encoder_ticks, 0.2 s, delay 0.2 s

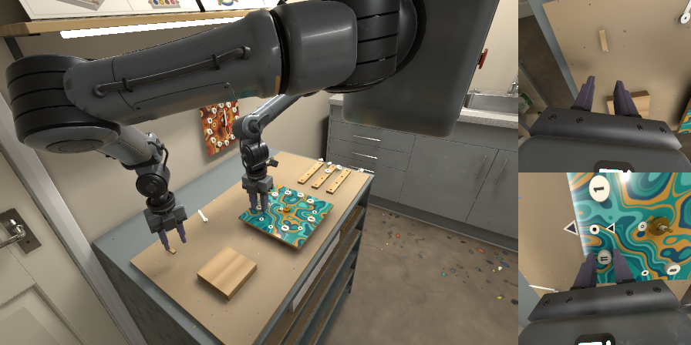R joints 63 2 -102 77 -71 -24 67, 375 44 64, 0 1 -100, -99 -11 0, 31. L joints 83 50 -121 93 -54 -6 -69, 451 338 103, 0 0 -100, -36 -93 0, 36. Torso joints 768. Base. Camera -86 584 633, 55 -66 -52, -79 -61 -7
2761,2069,893,2924,1238,1780,2816,31,2996,2615,676,3101,1428,1982,1263,36,768,0,0,2048

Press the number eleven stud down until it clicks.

2768,2072,900,2938,1225,1780,2827,12,2996,2615,676,3101,1428,1982,1263,36,768,0,0,2048
